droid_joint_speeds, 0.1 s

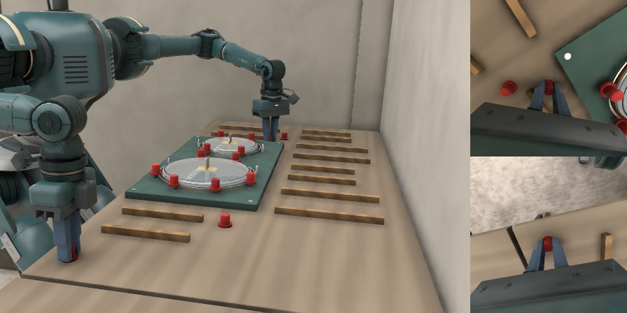R joints 73 71 -77 92 -96 87 5, 451 -432 16, 0 0 -100, -26 97 0, 16. L joints 99 75 -109 98 -90 78 -8, 428 433 16, 1 0 -100, -50 -86 -1, 17. Torso joints 280. Base. Camera 988 -949 372, -42 86 -27, 89 45 3

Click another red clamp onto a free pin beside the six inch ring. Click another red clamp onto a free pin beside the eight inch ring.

[0.09, 0.02, 0.06, 0.05, 0.03, 0.14, 0.03, 1.00, 0.06, 0.03, 0.04, 0.03, 0.01, 0.09, 0.01, 1.00, 0.000, 0.000, 0.000, 0.00]
